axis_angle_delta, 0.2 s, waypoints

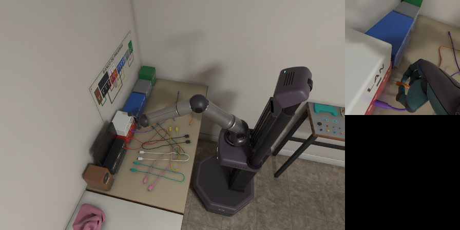R 709 23 31, 37 14 -92, -2 -99 -16, 0, tips 18 34 107, 19 55 108, 7 44 65, -10 42 58, -22 41 52. Base. Camera 287 805 1220, 14 -61 -78, -97 -23 0

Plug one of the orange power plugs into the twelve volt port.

position: 1.5 -0.2 0.0; rotation: 0.08 0.78 -0.63 1.2; gripper: 0.1; thumb: 0.0 0.3 -0.1; index: 0.0 -0.3 -0.2; middle: 0.0 0.0 0.0; ring: 0.0 0.0 -0.1; little: 0.1 0.0 0.0
